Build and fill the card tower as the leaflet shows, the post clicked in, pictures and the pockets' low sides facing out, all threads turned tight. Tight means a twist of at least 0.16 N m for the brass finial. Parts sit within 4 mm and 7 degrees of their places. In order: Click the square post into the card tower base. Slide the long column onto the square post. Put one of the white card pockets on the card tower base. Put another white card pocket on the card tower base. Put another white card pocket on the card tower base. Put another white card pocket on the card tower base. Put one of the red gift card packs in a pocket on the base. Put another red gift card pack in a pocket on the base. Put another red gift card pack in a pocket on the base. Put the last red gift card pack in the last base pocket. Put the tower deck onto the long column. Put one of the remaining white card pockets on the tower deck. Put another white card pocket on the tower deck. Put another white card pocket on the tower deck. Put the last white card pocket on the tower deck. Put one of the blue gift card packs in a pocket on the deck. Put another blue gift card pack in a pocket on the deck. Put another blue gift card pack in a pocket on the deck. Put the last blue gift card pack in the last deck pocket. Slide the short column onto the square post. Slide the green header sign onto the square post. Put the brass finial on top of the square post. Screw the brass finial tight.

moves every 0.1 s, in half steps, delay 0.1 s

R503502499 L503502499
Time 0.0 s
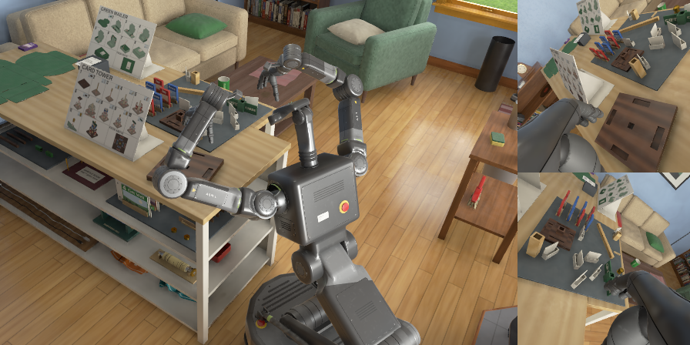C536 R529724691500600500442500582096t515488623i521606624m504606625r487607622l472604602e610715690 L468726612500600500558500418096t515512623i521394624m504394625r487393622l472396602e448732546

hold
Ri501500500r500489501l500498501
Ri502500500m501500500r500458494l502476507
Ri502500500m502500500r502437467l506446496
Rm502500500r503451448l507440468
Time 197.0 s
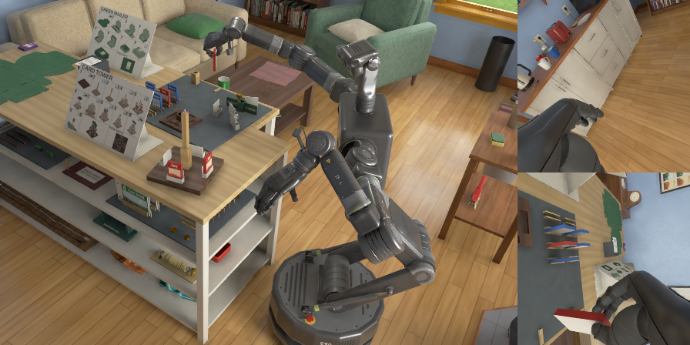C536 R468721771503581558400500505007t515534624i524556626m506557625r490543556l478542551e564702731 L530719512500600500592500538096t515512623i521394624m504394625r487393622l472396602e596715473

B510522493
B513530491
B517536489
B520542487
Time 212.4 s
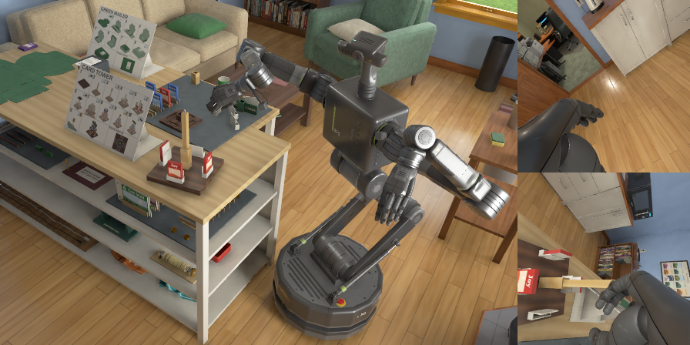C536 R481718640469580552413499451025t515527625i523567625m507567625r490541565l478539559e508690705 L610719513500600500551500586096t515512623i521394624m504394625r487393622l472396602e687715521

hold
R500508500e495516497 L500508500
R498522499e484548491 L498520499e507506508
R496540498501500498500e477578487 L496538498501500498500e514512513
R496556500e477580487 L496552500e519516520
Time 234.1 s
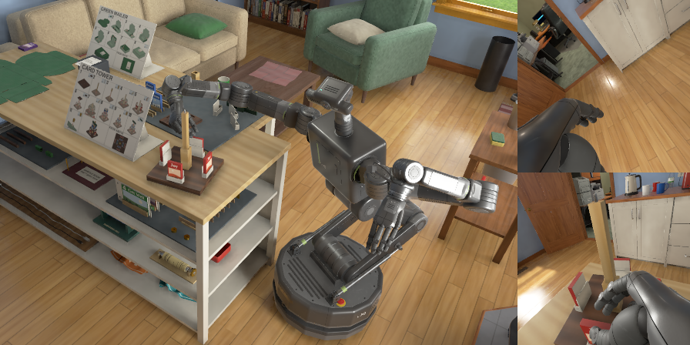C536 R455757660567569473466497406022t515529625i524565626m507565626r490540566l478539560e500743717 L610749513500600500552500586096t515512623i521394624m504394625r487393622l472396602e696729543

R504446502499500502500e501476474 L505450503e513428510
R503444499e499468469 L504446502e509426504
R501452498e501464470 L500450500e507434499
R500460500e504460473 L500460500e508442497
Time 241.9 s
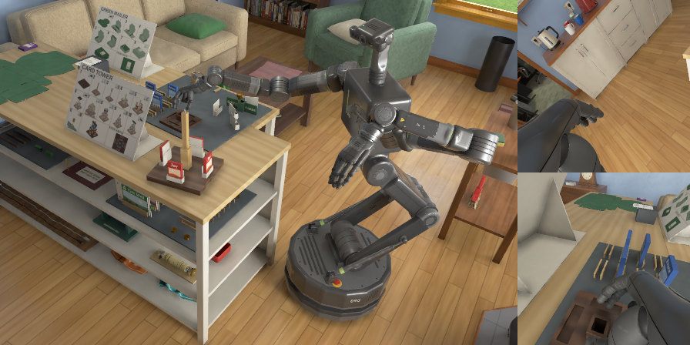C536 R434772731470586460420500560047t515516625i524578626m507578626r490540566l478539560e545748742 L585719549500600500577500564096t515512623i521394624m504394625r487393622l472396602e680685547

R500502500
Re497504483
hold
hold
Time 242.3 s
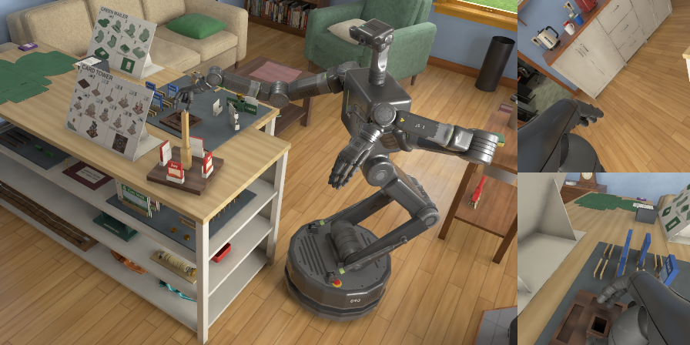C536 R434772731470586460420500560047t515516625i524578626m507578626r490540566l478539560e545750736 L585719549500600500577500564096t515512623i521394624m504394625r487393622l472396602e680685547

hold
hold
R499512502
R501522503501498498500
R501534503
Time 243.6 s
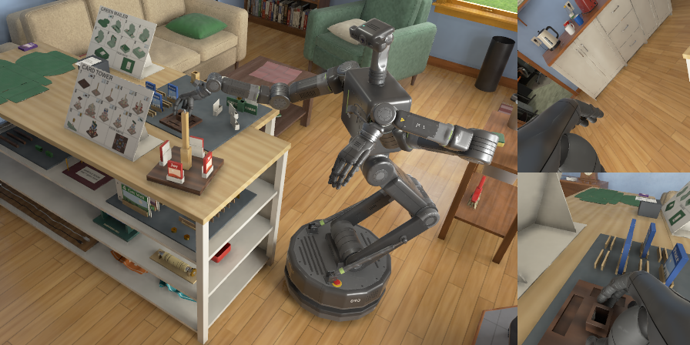C536 R434781731471587460419500559046t515516625i524577626m507578626r490540566l478539560e546752735 L585719549500600500577500564096t515512623i521394624m504394625r487393622l472396602e680685547

Rt500507500m500494500
Rt500506500i500493500m500494500
Rt500505500i500493500m500494500
Rt500505499i500498499m500494499
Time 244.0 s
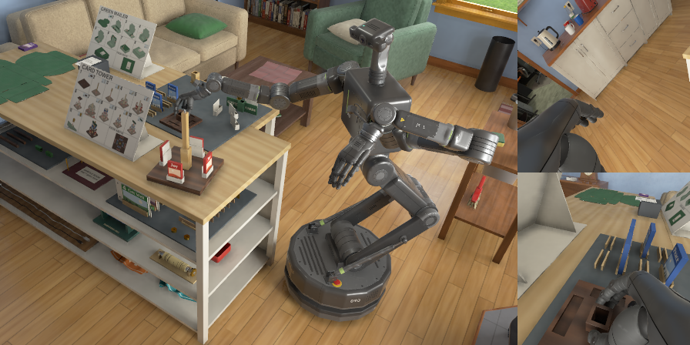C536 R434781731471587460419500559030t515524625i524569626m507570626r490540566l478539560e546752735 L585719549500600500577500564096t515512623i521394624m504394625r487393622l472396602e680685547

Rt500502499i499497499m500498499
Rt500509498i499494499m500497499r500500499l501501499
Rt501515496i499491498m499494497r500500497l501500497
Rt501518495i499490497m499493497l501500497
Rr500500497l501500497
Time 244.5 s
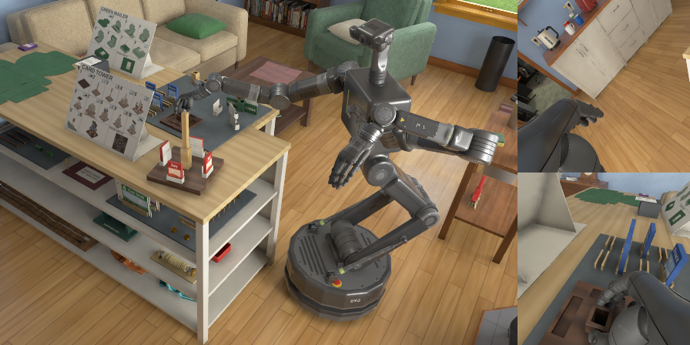C536 R434781731471587460419500559028t515525624i524567626m506568625r490540565l479539558e546752735 L585719549500600500577500564096t515512623i521394624m504394625r487393622l472396602e680685547

R501502503t502517496i499491498m500493498r500500497l501500497
Rt502516496
Rr500500497l500500498
R500502500
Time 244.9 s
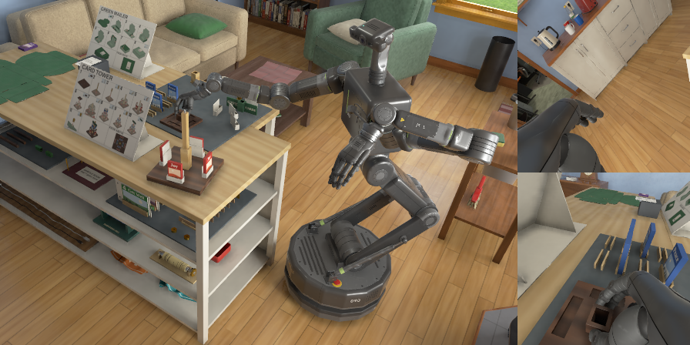C536 R434781731471587460419500559027t515525624i524567626m506568625r490540561l479539555e546752735 L585719549500600500577500564096t515512623i521394624m504394625r487393622l472396602e680685547

Rr500501497l500501498
hold
hold
R500486500r500501498l500501499
R501466498
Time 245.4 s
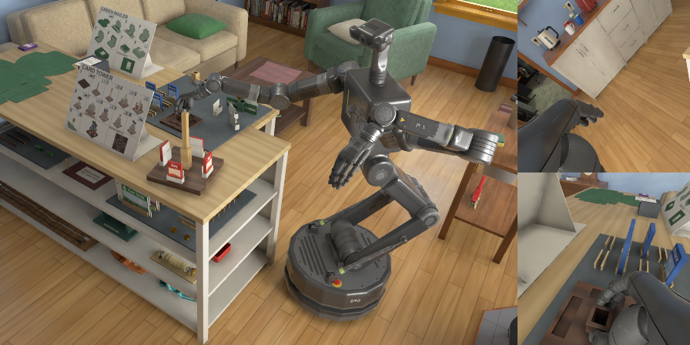C536 R434781731471587460419500559027t515525624i524567626m506568625r490541558l479540552e546752735 L585719549500600500577500564096t515512623i521394624m504394625r487393622l472396602e680685547

R505438494
R512420488499500502500r499501499l500501499
R522408475499498502500
R532406464499496502500
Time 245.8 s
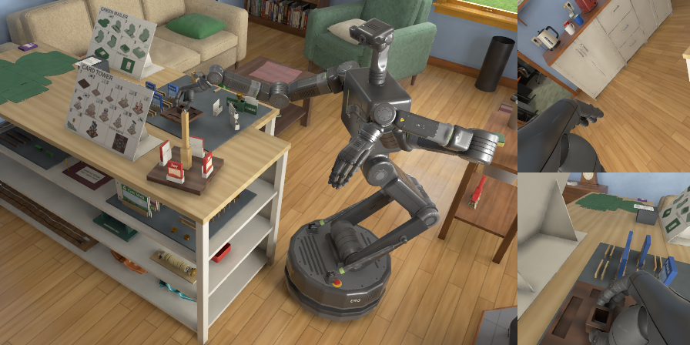C536 R435768729470587460419500559027t515525624i524567626m506568625r490542556l478541551e545751736 L585719549500600500577500564096t515512623i521394624m504394625r487393622l472396602e680685547

R541408449498494504500
R549416441498494504500
R555424433498494504500
R559432428498494504500
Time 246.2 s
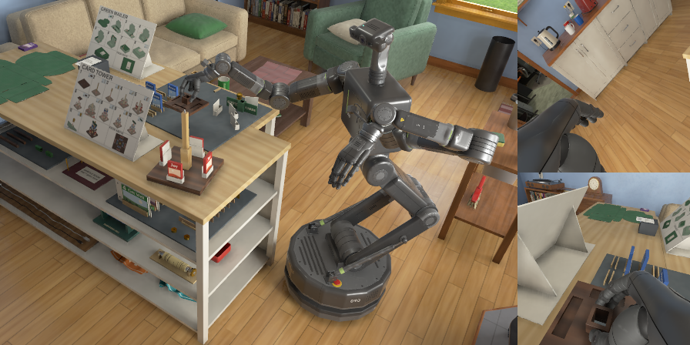C536 R443750719469586458418498557027t515525624i524567626m506568625r489542556l478542551e545752734 L585719549500600500577500564096t515512623i521394624m504394625r487393622l472396602e680685547

R559438424500492504500
R558440421500492504500
R551440418498492504500
R545440413497492505500e487486466
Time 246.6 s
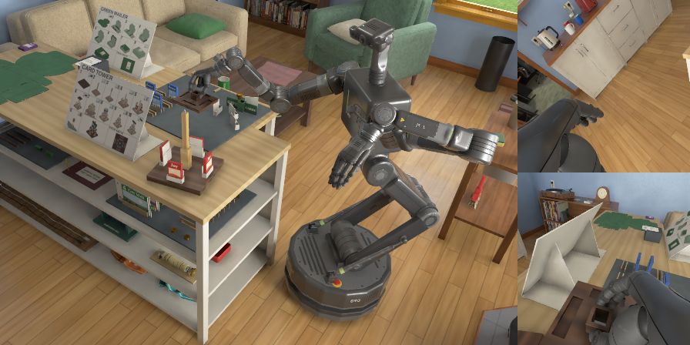C536 R455737704468585457415495553027t515525624i524567626m506568625r489542556l478542551e546754730 L585719549500600500577500564096t515512623i521394624m504394625r487393622l472396602e680685547

R535438410497492505500e481470474
R527438409498492504500e477458483
R516434408498492504500e474442486
R507438404497492505500e473436483
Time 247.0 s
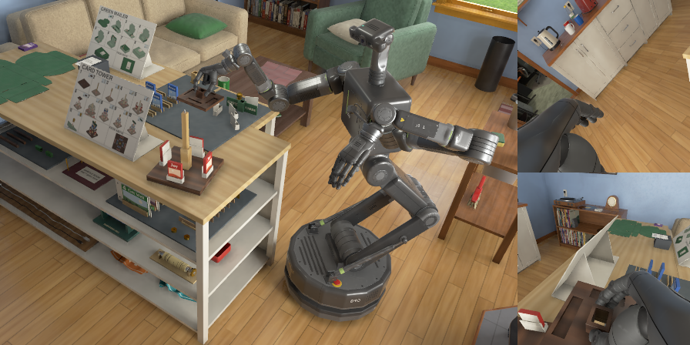C536 R461725686468583454413493549027t515525624i524567626m506568625r489542556l478542551e542749725 L585719549500600500577500564096t515512623i521394624m504394625r487393622l472396602e680685547

R495438405497492505500e474426486
R489440405497492505500t503517496r500501500e474414486
R480442409497492505500e479412473
R474444409497492505500e488422450
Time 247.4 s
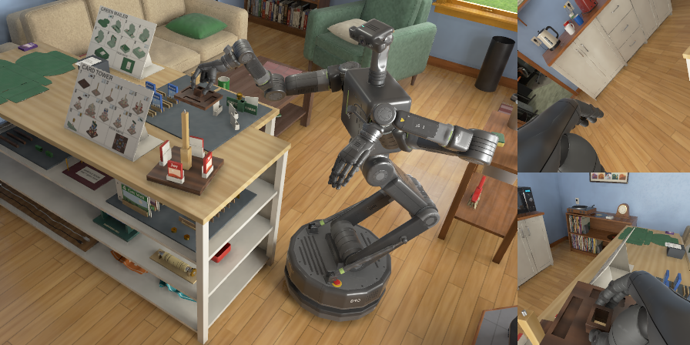C536 R460712667467581452411490544027t515525624i524567626m506568625r490543556l478542551e537734721 L585719549500600500577500564096t515512623i521394624m504394625r487393622l472396602e680686547

R469448404496492505500e493428429
R470460403497492505500
R473480411497494505500
R478504424497494505500
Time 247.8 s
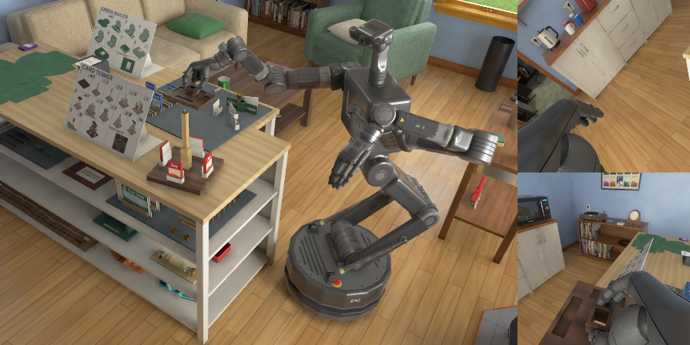C536 R455703648468580449409488539027t515526624i524567626m506568625r490543556l478542551e535720709 L585719549500600500577500564096t515512623i521394624m504394625r487393622l472396602e680686547

R484524453
R491530481
R498524499
hold
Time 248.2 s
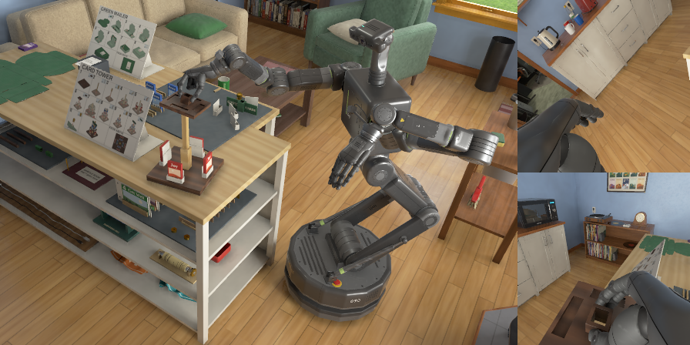C536 R452707639467579448408487538027t515525624i524567626m506568625r490543556l478542551e537718701 L585719549500600500577500564096t515512623i521394624m504394625r487393622l472396602e680686547

hold
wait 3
R500502504
hold
R500500504
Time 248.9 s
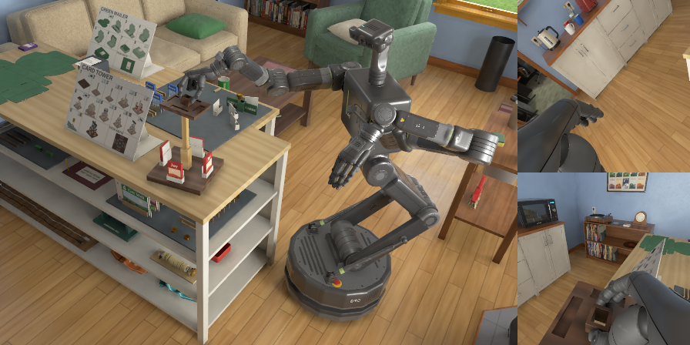C536 R452708639467579448408487538027t515525624i524567626m506568625r490543556l478542551e537719702 L585719549500600500577500564096t515512623i521394624m504394625r487393622l472396602e680686548

hold
hold
hold
R500514504499498502500
R502524505497496503500
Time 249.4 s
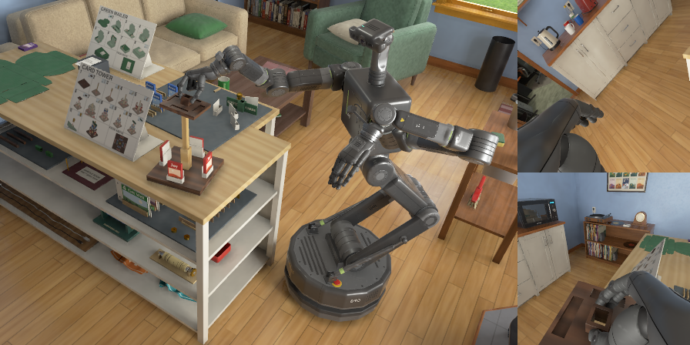C536 R452707639467579447408487538027t515525624i524567626m506568625r490543556l478542551e537719702 L585719549500600500577500564096t515512623i521394624m504394625r487393622l472396602e680686547

R502528505497498503500
R502520501
R502514501
R502510501
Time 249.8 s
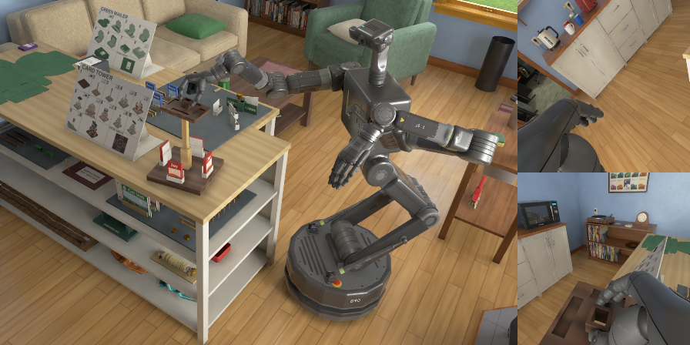C536 R452712640467577446408486537027t515525624i524567626m506568625r490543556l478542551e537724704 L585719549500600500577500564096t515512623i521394624m504394625r487393622l472396602e680686547

R499506502
R496502500
R494500499
R494500499
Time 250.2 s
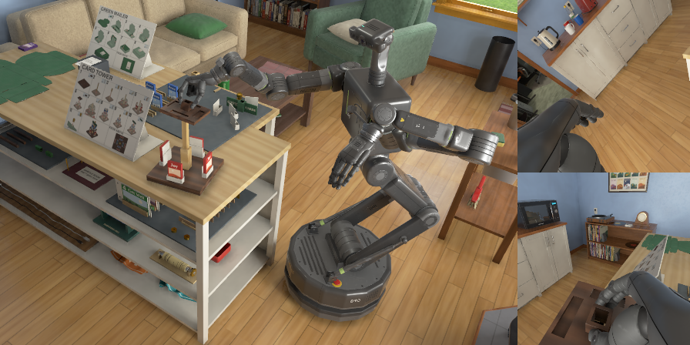C536 R452713639467577446408486537027t515525624i524567626m506568625r490543556l478542551e537725704 L585719549500600500577500564096t515512623i521394624m504394625r487393622l472396602e680686547

R494502499503498493500
R494502499506498487500
R494500499508498484500e500448480
R494502499508500484500
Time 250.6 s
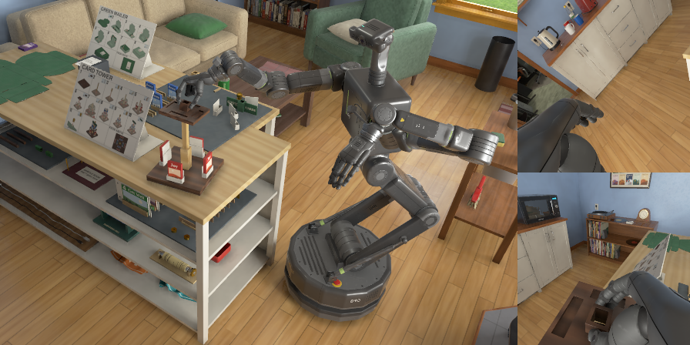C536 R451713639471580447407490536027t516525624i524567626m506567625r490543556l478542551e537721701 L585719549500600500577500564096t515512623i521394624m504394625r487393622l472396602e680686547

R494504499508500484500e504442478
R494506499508500484500
R495506502
R499508502502500496500e501484498
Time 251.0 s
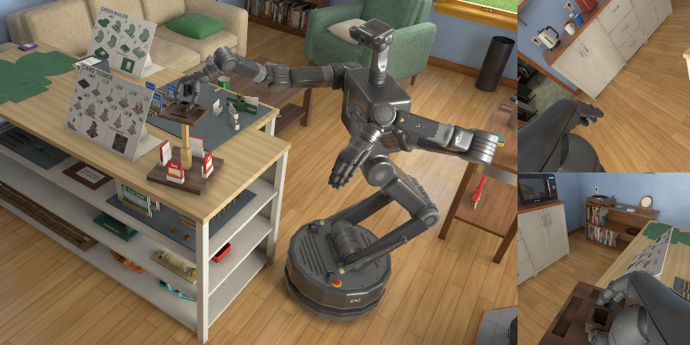C536 R450714638479585451406497535027t516525624i524567626m506567625r490543556l478542551e538710697 L585719549500600500577500564096t515512623i521394624m504394625r487393622l472396602e680685547

Re498496510
hold
Rt501516496i498490497m500494498
hold
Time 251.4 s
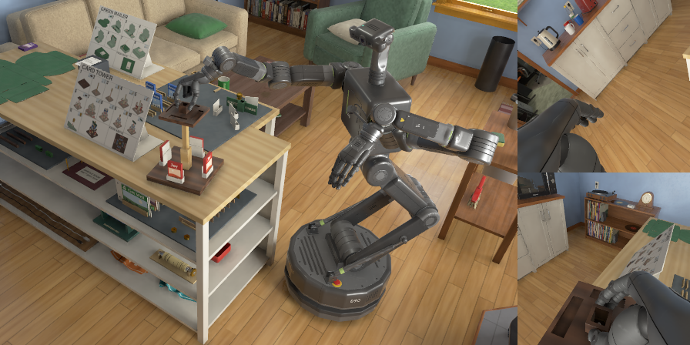C536 R449715638482586452406500535027t516525624i524567626m506567625r490543556l478542551e538708697 L585719549500600500577500564096t515512623i521394624m504394625r487393622l472396602e680685547

hold
R501512503
R503524503
R503544503e492528518
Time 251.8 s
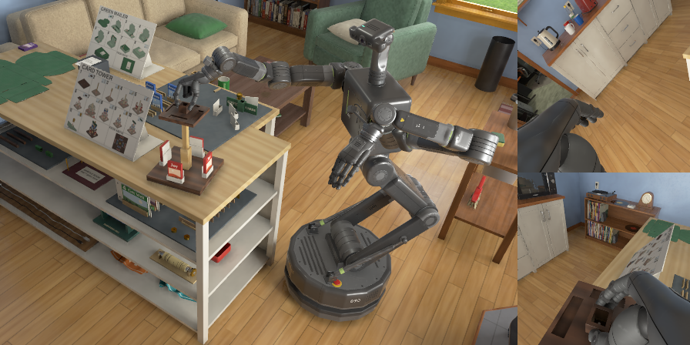C536 R450715638482586452406500535027t515525624i523567626m507567625r490543556l478542551e538709697 L585719549500600500577500564096t515512623i521394624m504394625r487393622l472396602e680685547

R501558503e494536523
R501578503
R501590503
R500596504
